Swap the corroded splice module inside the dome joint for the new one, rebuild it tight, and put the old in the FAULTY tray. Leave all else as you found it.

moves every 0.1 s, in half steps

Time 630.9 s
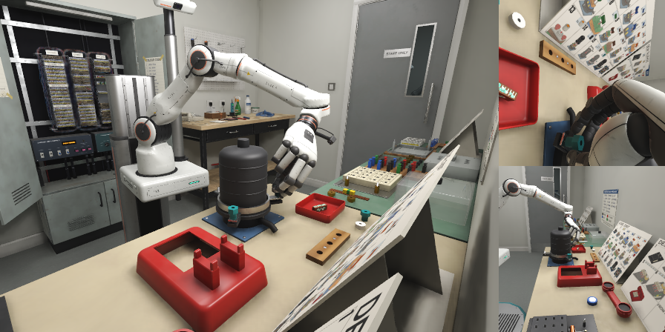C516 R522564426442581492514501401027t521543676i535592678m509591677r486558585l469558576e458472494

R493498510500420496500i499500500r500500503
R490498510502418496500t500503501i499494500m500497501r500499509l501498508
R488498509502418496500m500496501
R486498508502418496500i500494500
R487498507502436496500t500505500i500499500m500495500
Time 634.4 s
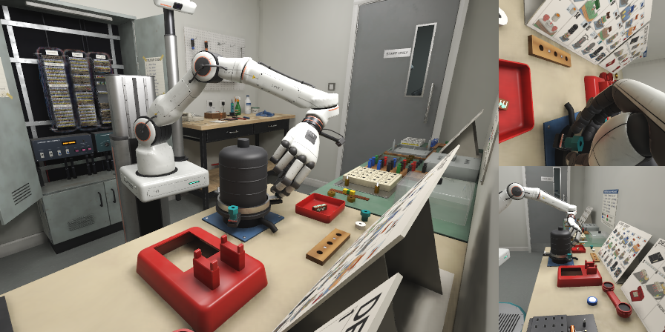C516 R522564425442581501498500400030t521541677i534592678m509592678r486557593l469556584e462477491

R495498513499424497500
R492498511501420498500
R491498513502420496500t500503500i500495500m500497500
R490500510502418496500t500505500i500494500m500495500
R486500508502420496500i500494500
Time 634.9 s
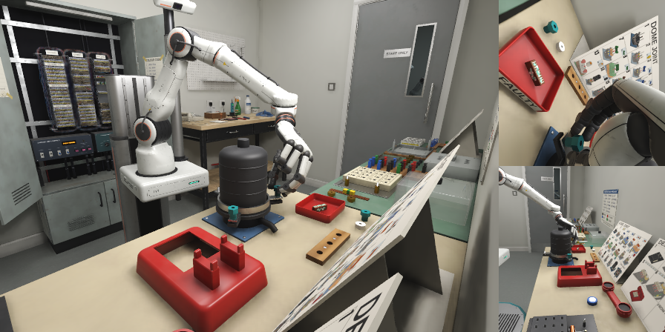C516 R522564426455581462566501425025t522543677i534589679m509590678r486557593l470555585e439458500

R487500507502434496500t500504500i500493500m500495500
R492498507503464495500t500504500i500498499m500495500
Rt500504500m500495500
R496500503501500498500t500504499i499493498m500498499
R498498499500514500500t501509497i499490498m500496497r499500497l500501497
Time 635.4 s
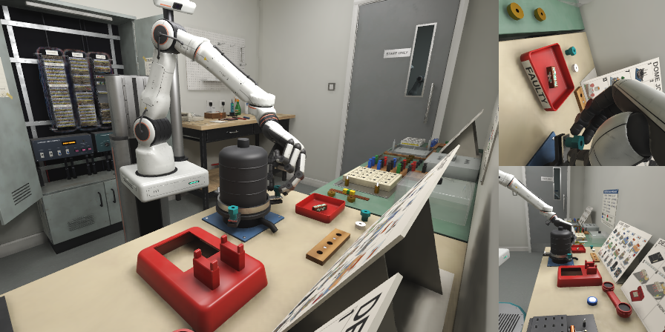C516 R521564426470582451586500449019t521546677i534588679m509586679r486557593l470555585e428453502

R502498496500544500500t502514495i498488497m500494496r499500496l501500496
R506498494500570500500m500493497r500500496l501501496
R507498492500580500500t502512497m500495498r500500496l501501496
R507498492499582502500t502514496m500494498r500501496l501501496
R504498493498582504500r500501496
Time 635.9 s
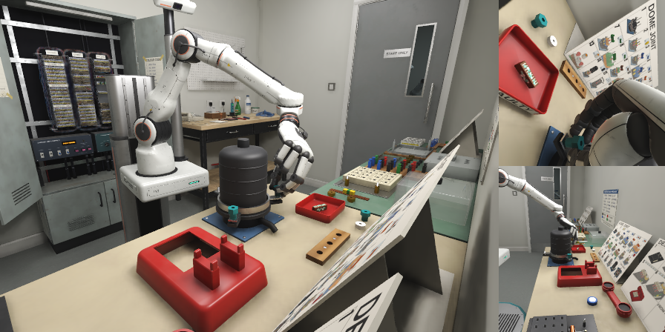C516 R522564426449583476542500409017t521547676i534586679m509585677r486557587l470557579e448463498

R502498492498578504500r500501496l500501497
R500496491499572502500r500501496l500501497
R500496491499570502500t502513496i498491497m499495497
R498498495499550502500t501506499i499496499m500498499r499500500l501500500
R500498500501520503500t500499500i500501500m501500500r500500502l500499502
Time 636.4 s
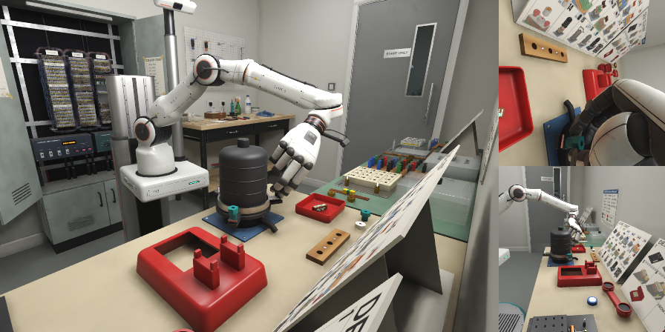C516 R522564425445583511480500402017t520547676i534586679m509585677r486558583l470558575e466482488

R499496502m501501500
Rt501498500i500501500m500501500
R498498504500480500500t500497500i500501500m499501500r500500501
R496498507500452500500t500496500i500503499m500503499l501500500
R494496511498434499500t500496500i499505499m500505499r500499503l501500502
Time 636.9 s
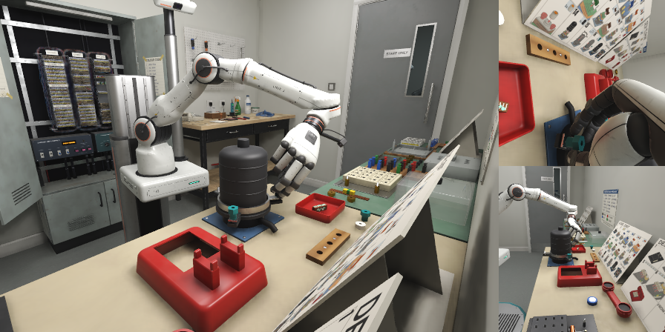C516 R522564426443582507489501401023t521544676i535589679m509588678r486558585l469557577e463478490

R494496511499428497500i499504499m500504500r500499506l500500502
R494498511501422498500t501499500i499501499r500499506l500499502
R492498511501418498500t501502500i500498500m500499500r499500506l500499506
R490498510500418496500t501505500i500496500m500495500
R486498508501420494500
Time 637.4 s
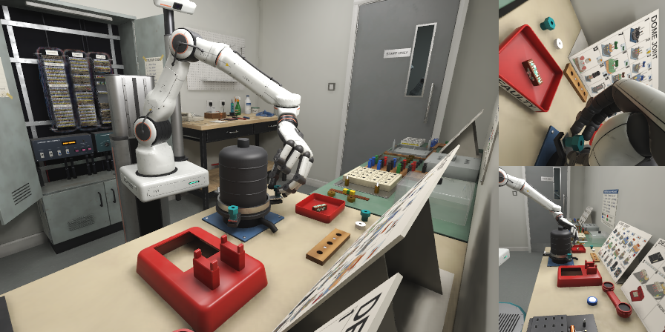C516 R522564426454581464562501421026t521543676i534591678m509591678r486557593l469556583e441459500

R486498508502424496500t500504500i500495500m500495500
R489498508504454497500t500499500i500495500m500495500
R494500503502484496500t500499500i500499500m500499500
R497500501t500505498i499497498m500497498r500500498l501500499
R497500501501506498500t501511497i499496498m499495497r500500496l501501496
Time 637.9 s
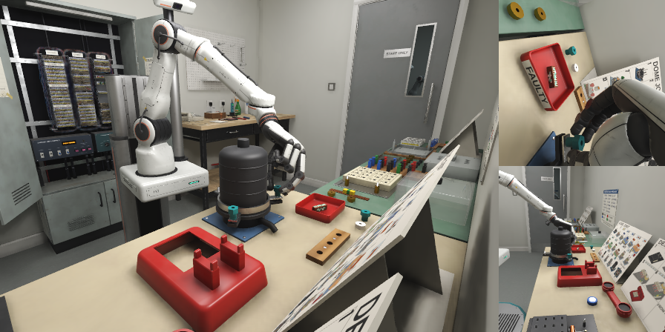C516 R521564426470582451586500448021t522545676i534588678m509588678r486557593l469556584e428453502

R502498496500534500500t501514496i499494498m499493497r500500496
R506496494500564500500r500500496l501501496
R508496493499576502500r500500496l501501497
R507496492499580502500r500501496l501501497
R506496489499582502500r500501496l500501497
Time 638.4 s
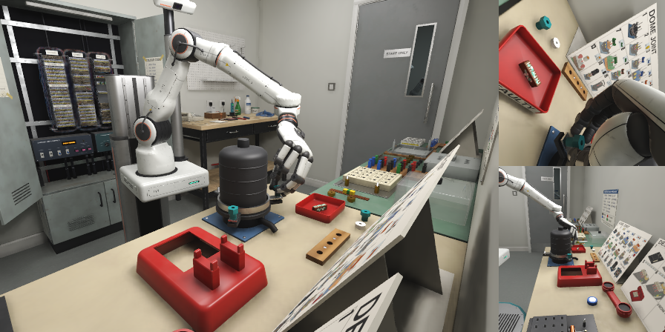C516 R522564426452582470553500415018t522547676i534587677m508587678r486557587l470557578e446462498

R503496490498578504500i499494499r500501496l500501497
R501496489498574504500
R499496488499572502500m500493497r500501496l500501497
R499496493499556502500t500507499i499497499m500496499r500500499l500500499
R499498497501528503500t500501500i500500499m500499500r500500501l500500501
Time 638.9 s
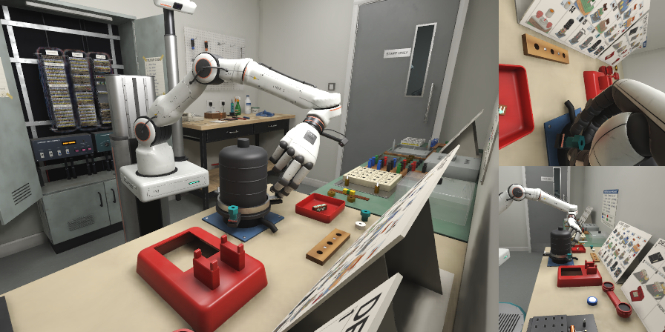C516 R522564426445583511481500402018t521547676i534587678m508587678r486558582l469559574e466482488

R498496499501508503500t500499500i500501500m500501500
R497496501499502502500t501498500i500502500m500501500r500500502
R497496501499488502500t501498500i500502500m500502499
R497498505500460500500t500497500i500502500
R495496509500438500500t500498500m500502499
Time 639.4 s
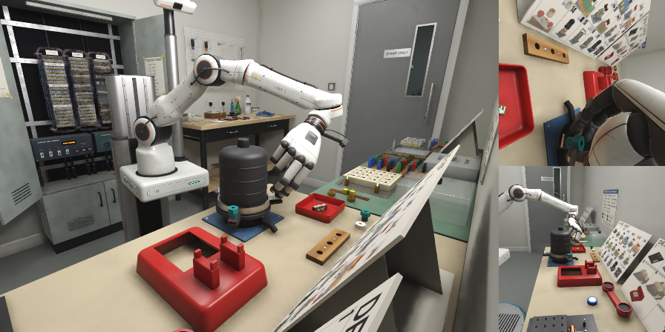C516 R522564426442582506491500400024t522545676i534590678m508590678r486558584l469559576e464480489

R493496512499428497500m500501500
R493498510499422497500t500499500i500501500m500501500r500500503l500499502
R492498511500418496500t500498500m500501500r500501505
R490498510502416496500t500503500i499495500m500496500r500499509l501497509
R488498509502418496500i499495500
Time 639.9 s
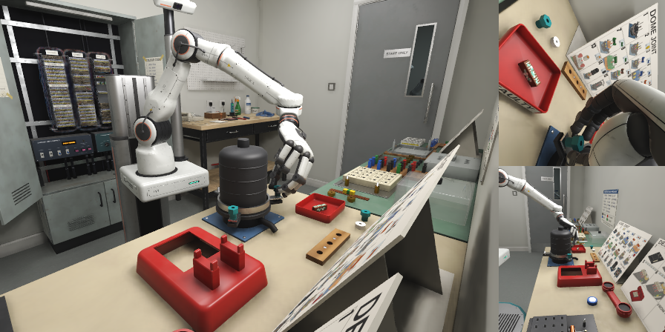C516 R522564426452581466559501419026t521543676i534590678m508591678r486558590l469557579e442460500

R486500508502420496500i499495500
R489500508502446496500t500498500i500499500m500496500
R493498505502476496500m500496500
Rt500502500i500496499m500499500l500500499
R497498501501504498500t500509498i499494498m500497498r500501497l500500497
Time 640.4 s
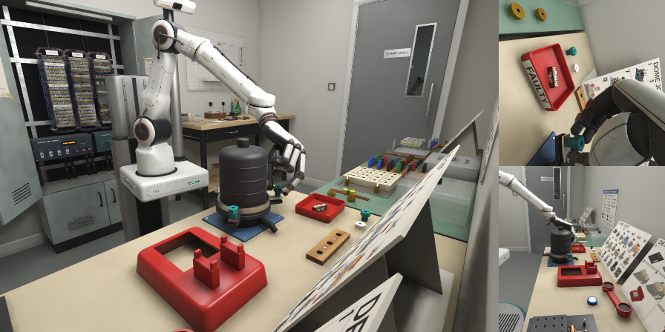C516 R521564426470582451586500449022t522544676i534588679m508586678r486557594l470556585e428453502

R499498497500526500500t501514497i499491498m500495497r500500496l501500496
R503498495500556500500t501513496i498491497m500494497r500500496l501501496
R507498492500574500500t501510498r500500496l501501496
R507496492499580502500t501512497r500500496l501501496
R505496491499580502500r500500496
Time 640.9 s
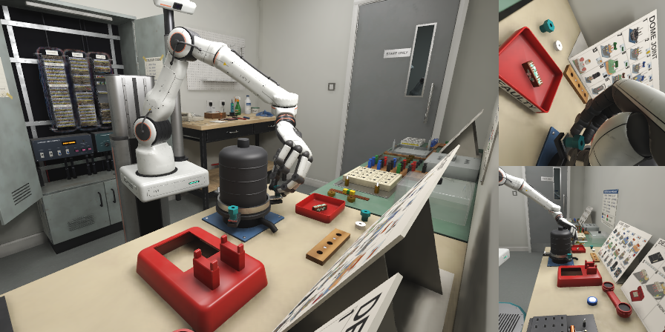C516 R522564426451582472550500414018t521547676i534587678m509586677r486557588l470557579e445461499

R503496490499580502500r499501496l500501497
R501496489498576504500r499501496l500501497
R501496489498574504500
R499496490499564502500t501509498i499494499m500496499
R497496496499538502500t501502500i500498500m500499500r500500501l500500501
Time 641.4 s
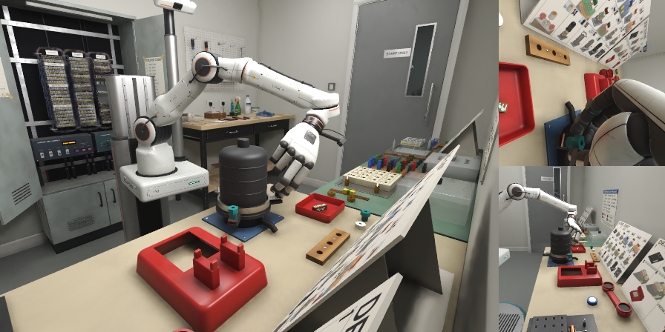C516 R522564426444583510483500401018t521547676i534587678m509586677r486558583l470558575e465481488

Rt500499500i500501500m500501500r500500502
R497498501t500498500
R497498501501494503500t500498500i499501499m500501499
R496496503500468500500t500497500i500502500m500502500
R496496507500442500500t500497500i500503500m500503500
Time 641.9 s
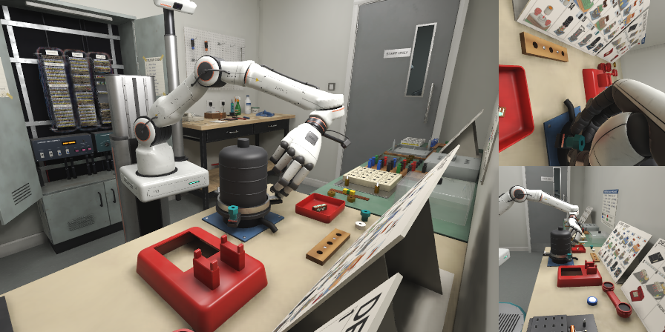C516 R522565426443582508487500401023t521545676i534590678m509589678r486557585l469558576e465481489

R494496511499430497500m500502500l501499501
R494498511499424497500t501498500r500500503l501498503
R492498511501418498500m500501500l501498504
R492498511502416496500t501504500i500495499m500497500r500500508l500499508
R488498509500420496500i500494499m500496500
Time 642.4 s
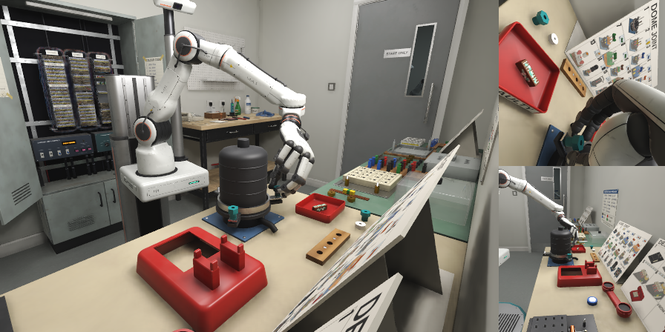C516 R522564426451581469555501416027t521543676i534591678m509591678r486557589l470556581e444461499

R486498508502418496500i500494500m500495500l500500504
R487498507502434496500t500499500i500501500m500495500
R491498504502466496500m500499500
R495500504t500505499i499497499m500498499r500500499l501500499
Rt500511497i499493498m500496497r500500496l501500496
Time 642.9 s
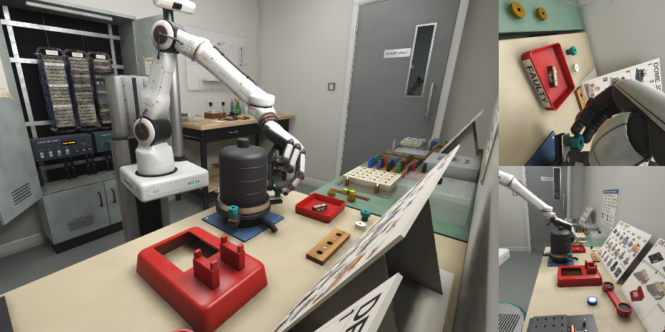C516 R521564426470581450586500449022t522545676i534589678m509587678r486557593l470556585e428453502

Rt501515496i498491498m500493497
R497498501m500493497r500500496l501501496
Rr500500496l501501496
R500498500501514498500r500500496
R505498496500546500500r500501496l500501497
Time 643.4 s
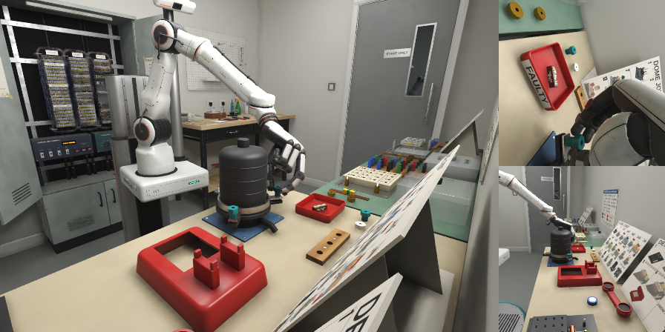C516 R521564426469582452584500446018t521548676i533587678m509587678r486557587l470557578e429453502

R507498492499570502500r500501496l500501497
R507498492499578502500
R505496491497582501500i499494498r499501496l500501497
R505496491498584504500
R503496490498580504500
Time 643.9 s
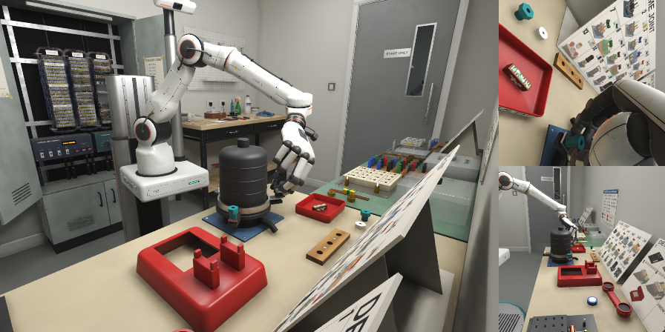C516 R522564426445582485527500404018t521547676i534587678m509587678r486558581l469558574e453467496

R501496489499574502500r500502498l500501498
R499496490499570502500t501511497i499495499m500494498r500501499l500501499
R498496495499548502500t501504499i500498499m500498499
Rt500499500i500500499m500501500r500499501l500499501
Ri500501500
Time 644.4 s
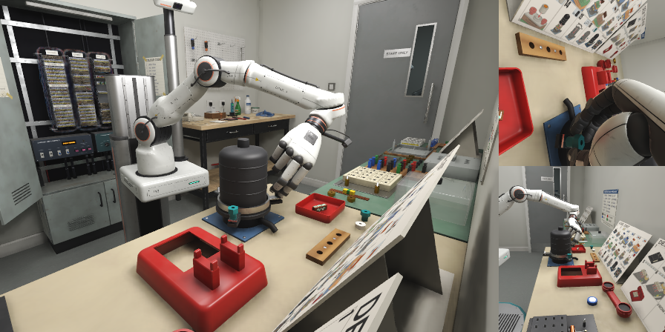C516 R522564426445583513478500402020t521547676i534588678m509589678r486559580l469559573e466483487

R498498499501500503500t500498500i499501500m500501499
Rt500497500i499502500m500501499
Rt500496500i500502500m500502499
Ri500502500l501500500
Rm500501500
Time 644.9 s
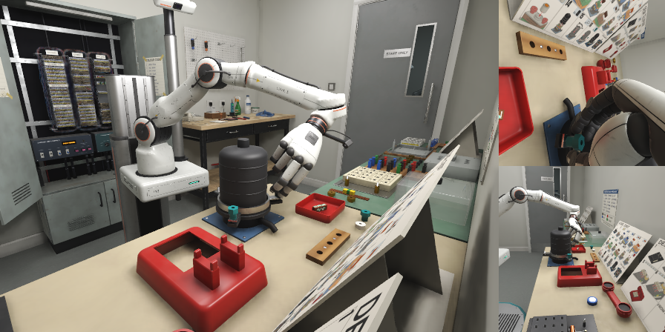C516 R522564426444582513478500402027t521543676i534591678m509591677r486558581l469558573e467484487

Rt500499500r500500504l501498503
R497496501500498500500t500499500r500499505l501497504
R496496503500476500500l501498508
R496498507500448500500r500499508
R495498513499432497500m500501500l501500505
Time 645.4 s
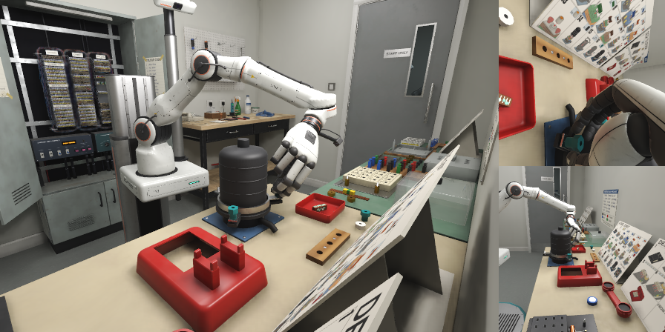C516 R522564426442581499503501400028t521542676i534592678m509592677r486557589l470556582e463478490

R495498513499424497500r500500506
R492498511499420497500t500499500l500500502
R492498511502418496500t500501500i500498500m500498500r500500502l500500502
R490498510502418496500t500503500i500496500m500496500
R486498508502420496500
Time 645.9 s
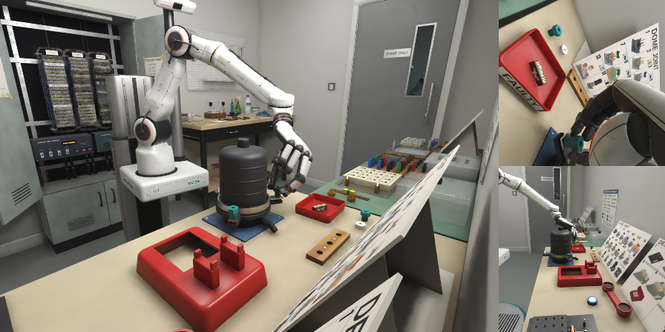C516 R522564426458581459571501429025t521543676i534589678m509590678r486557594l470556585e440458500

R486500508502430496500i500496500m500496500
R492500507502462496500t500503500i500496500m500496500
R495500504502490496500t500502501i499500500m500496501
Rt500503500i500500499m500501500
R498498499501512498500t501500500i500497499m500499499
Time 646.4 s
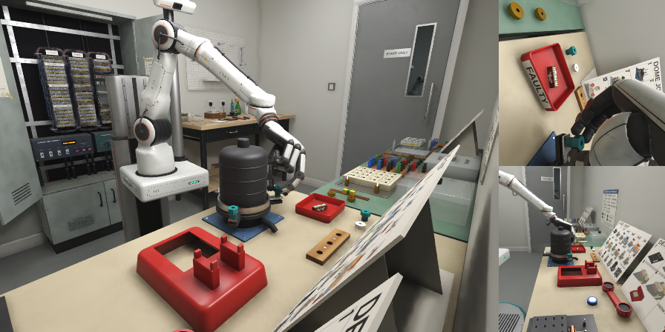C516 R521564426470582451585500447021t521546677i534589678m509588678r486557594l470556585e428453502

R502498496500540500500t501505498i500493499m500496498r500500498l501500498
R507498492500566500500t501510497i499491498m500492497r500500496l501500496
R507498492499578502500t501513496i498491497r500500496
R506498494499580502500t502514496i498492498r500500496l501501496
R505498491499582502500r500500496l501501496
